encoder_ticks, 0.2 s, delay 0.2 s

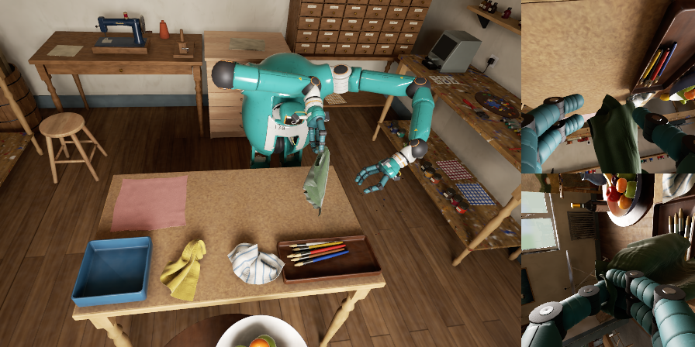R joints 119 42 -82 114 53 -89 -79, 519 4 381, 88 0 -47, -47 0 -88, 0, tips 0 -3 143, 12 6 145, -12 7 146. L joints 86 81 -93 92 -26 48 -7, 498 228 172, 14 -74 -65, 98 1 20, 49, tips 0 34 146, 12 -33 147, -12 -32 147. Torso joints 487. Base. Camera 1262 -337 1000, -71 14 -69, 13 99 7
3402,2527,1115,3343,2652,1039,1145,0,0,-3,143,12,6,145,-12,7,146,3029,2964,987,3096,1749,2598,1965,49,0,34,146,12,-33,147,-12,-32,147,487,0,0,2048

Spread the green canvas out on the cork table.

3402,2527,1115,3343,2652,1039,1146,0,0,11,135,12,-7,139,-12,-7,139,3009,2959,1002,3077,1779,2617,1939,49,0,33,146,12,-32,147,-12,-32,147,487,0,0,2048
